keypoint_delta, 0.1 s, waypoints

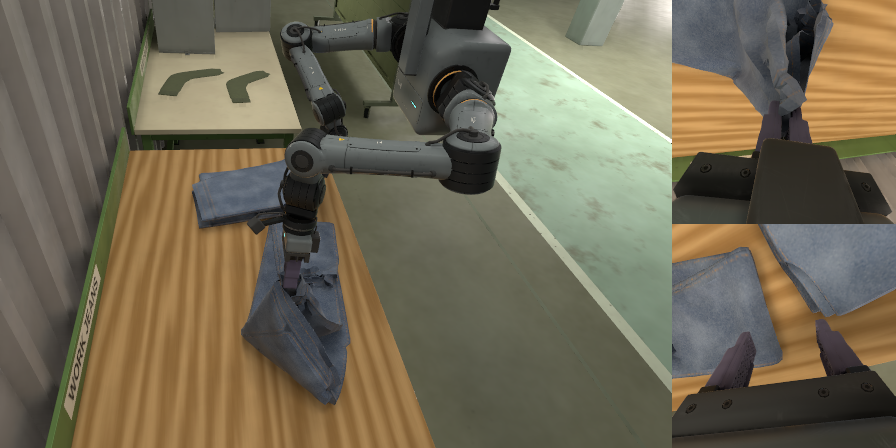R 25 882 1227, -23 97 -11, -4 11 99, 70. L -13 723 669, -6 97 -23, 14 -22 -97, 11. Base. Camera 1810, 7 64 77, 99 -12 0

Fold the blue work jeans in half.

R521510492500498498489498497 L498481548493505521495499508
